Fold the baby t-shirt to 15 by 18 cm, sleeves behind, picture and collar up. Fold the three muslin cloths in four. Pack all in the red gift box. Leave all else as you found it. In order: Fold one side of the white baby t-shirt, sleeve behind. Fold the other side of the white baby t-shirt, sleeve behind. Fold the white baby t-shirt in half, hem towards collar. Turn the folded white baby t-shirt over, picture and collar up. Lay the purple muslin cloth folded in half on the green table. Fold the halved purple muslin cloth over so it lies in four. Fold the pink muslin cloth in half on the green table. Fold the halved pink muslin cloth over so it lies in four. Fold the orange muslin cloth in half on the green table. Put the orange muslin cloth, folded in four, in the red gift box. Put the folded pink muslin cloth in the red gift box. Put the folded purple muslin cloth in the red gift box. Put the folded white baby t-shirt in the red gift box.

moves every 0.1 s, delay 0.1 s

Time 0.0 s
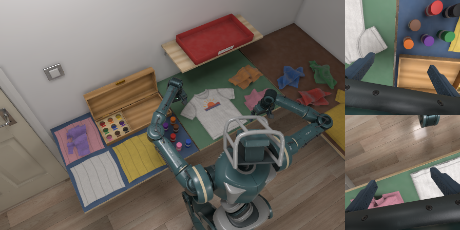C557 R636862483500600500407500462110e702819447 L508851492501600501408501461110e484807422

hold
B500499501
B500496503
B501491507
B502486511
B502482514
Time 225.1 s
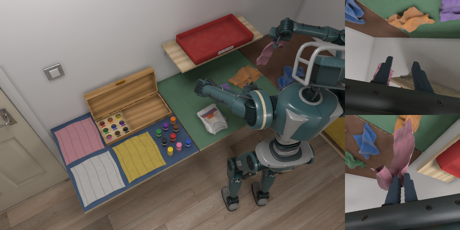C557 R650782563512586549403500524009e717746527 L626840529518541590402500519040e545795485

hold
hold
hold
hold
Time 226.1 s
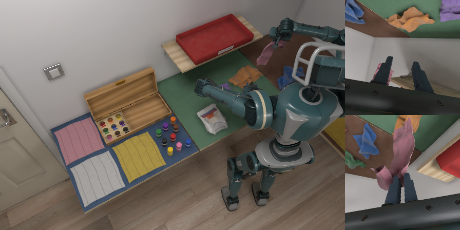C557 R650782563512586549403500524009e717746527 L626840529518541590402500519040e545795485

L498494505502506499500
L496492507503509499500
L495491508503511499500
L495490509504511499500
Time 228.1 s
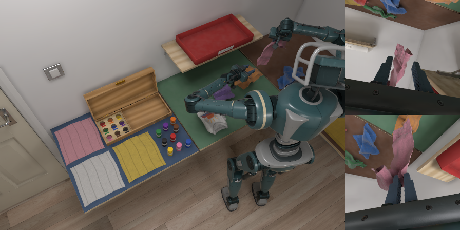C557 R650782563512586549403500524009e717746527 L624825549578523558440501580040e532802462

L503496507502505499500
hold
hold
hold
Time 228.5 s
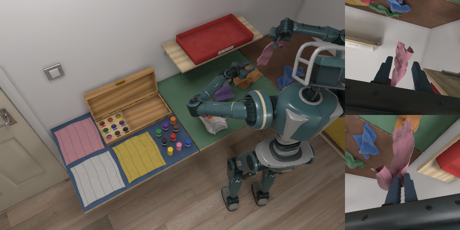C557 R650782563512586549403500524009e717746527 L625823552582521553446500584040e535808462

L502500502500500500482
L504501504
L507502505
L509502506
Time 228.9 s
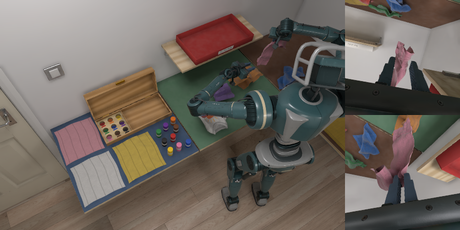C557 R650782563512586549403500524009e717746527 L626824553582521553446500584026e536808463

L510502507
L509502508
L509502507
L510502506
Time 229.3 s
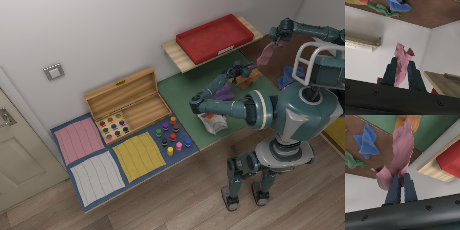C557 R650782563512586549403500524009e717746527 L630825556582521553446500584022e539809467

L509502507
L509503507
L509503506
L510502506
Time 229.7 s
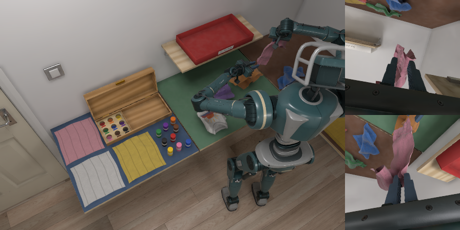C557 R650782563512586549403500524009e717746527 L634826558582521553446500584022e541809471

L510502506
L509503506
L507502505
L505501504
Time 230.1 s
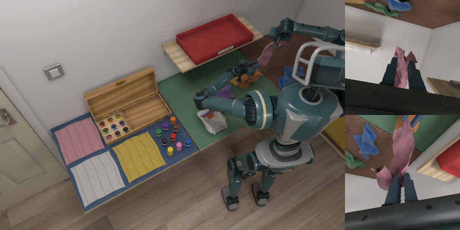C557 R650782563512586549403500524009e717746527 L638827561582521553446500584022e544810474

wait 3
L500500500
hold
hold
L500500500500500500478
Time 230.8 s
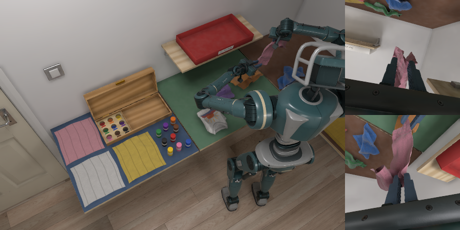C557 R650782563512586549403500524009e717746527 L639827562582521553446500584022e546810476

hold
hold
hold
hold
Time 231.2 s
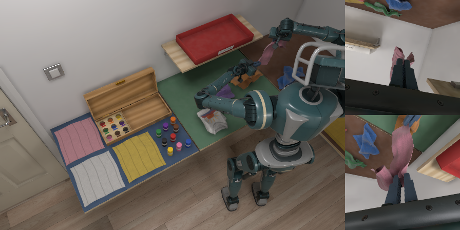C557 R650782563512586549403500524009e717746527 L639827562582521553446500584002e545810476

hold
hold
hold
hold
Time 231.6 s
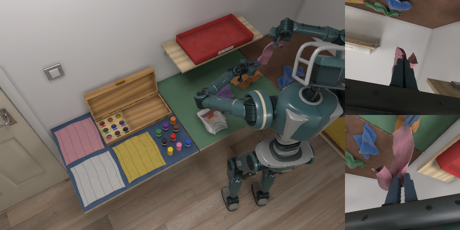C557 R650782563512586549403500524009e717746527 L639827562582521553446500584002e545810476

hold
hold
hold
hold
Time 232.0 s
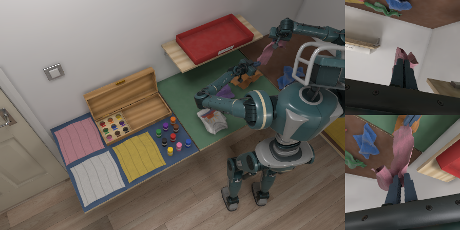C557 R650782563512586549403500524009e717746527 L639827562582521553446500584002e545810476

hold
hold
hold
hold
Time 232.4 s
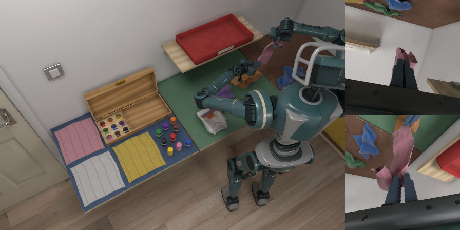C557 R650782563512586549403500524009e717746527 L639827562582521553446500584002e545810476

hold
hold
hold
R500500500499498500500 L497499497498500502500
R501501500499497500500 L493497493496500505500
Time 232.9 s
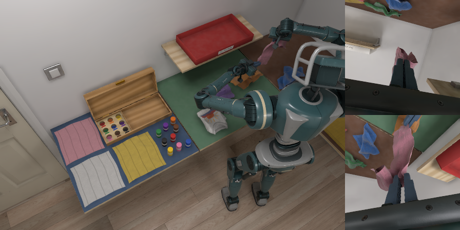C557 R650782563512586549403500524009e717746527 L639827561582521553446500584002e545810476

R501502500498495501500 L489494491495501508500
R501502499498493501500 L487493489494501510500
R502502499498493501500 L487492488493501510500
R502502500498493500500 L487492488493501510500
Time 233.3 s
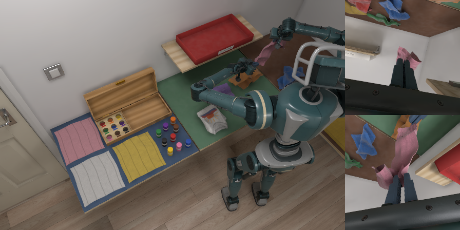C557 R650783563507588547401500516009e720747527 L634824557579535550446500584002e539796478

R502503500497493500500 L487492488492501511500
R502503499497493500500 L488491488493500511500
R503503499497493500500 L488490489493500511500
R502503499497492500500 L489490489493501511500
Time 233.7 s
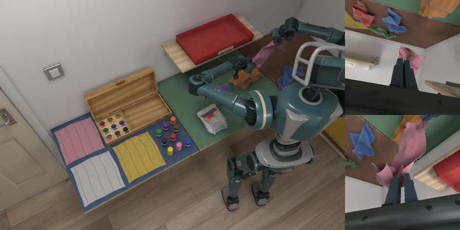C557 R651784562502590544400500506009e723749527 L629821552572552546447500585002e534782478

R502503500497492500500 L490490489493501511500
R503504500497493500500 L491490489493501510500
R504504499496493500500 L491488490493501510500
R504504499496492500500e504503500 L491487490493501511500e502476503
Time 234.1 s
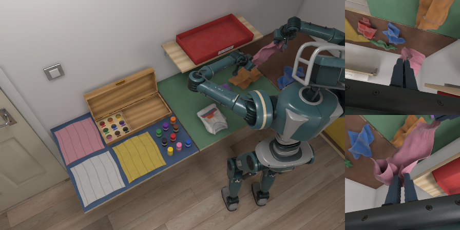C557 R652785562498592540400500494009e726751527 L624816548563567539448500585002e533774477

R504504499497492500500 L492487490493501511500e504460504
R504504499497492499500 L492487490493501511500e507451503
R504504499496492499500 L491487491493500511500e510454502
R503504499496492499500 L491487492493500511500e511463502
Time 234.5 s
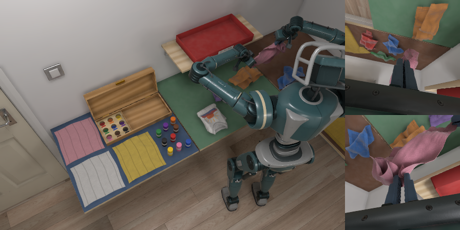C557 R654787562494594534402500482009e729752526 L621810543552580531449500586002e535759479

R503503499497491499500 L492486493493500511500e512468502
R503503499497491499500 L494486492493500511500e513471503
R503503500497492499500 L495486493493500511500e514474503
R502503500497491499500 L495486494494501511500e515477504
